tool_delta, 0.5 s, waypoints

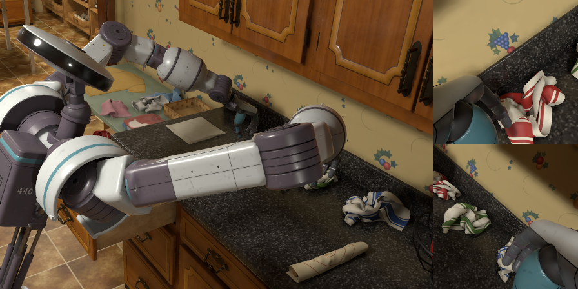R 375 820 1351, 1 100 1, 62 -2 79, 59, tips 21 18 154, 30 98 154, 6 98 155. L 177 955 1890, 5 100 4, -82 7 -57, 31, tips 22 -33 153, 30 -84 154, 6 -85 154. Base. Camera 1957, 3 47 88, 100 -6 0

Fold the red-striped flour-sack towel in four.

R500500500500500500501t500500500i500499500m501500500 L513479554504501495501t500501500i500500500m500500500 B500500500
